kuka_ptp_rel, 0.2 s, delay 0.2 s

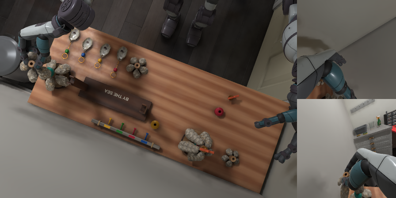R joints 29 40 -13 122 -13 -94 127, 693 -441 273, 81 -5 -58, -5 -100 0, 8, tips 22 38 153, 24 77 154, 9 55 79. L joints 14 23 18 129 24 -57 104, 656 392 334, 83 -54 -14, -49 -82 29, 119, tips 21 14 152, 30 -130 154, 6 -130 154. Torso joints 524. Base. Camera 730 10 1166, -7 -3 -100, -36 93 0

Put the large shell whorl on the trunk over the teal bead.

R: PTP_REL {A1 -0.51, A2 -0.24, A3 -0.08, A4 -0.40, A5 -0.47, A6 0.67, A7 0.35}
R: GRIP(0.0)
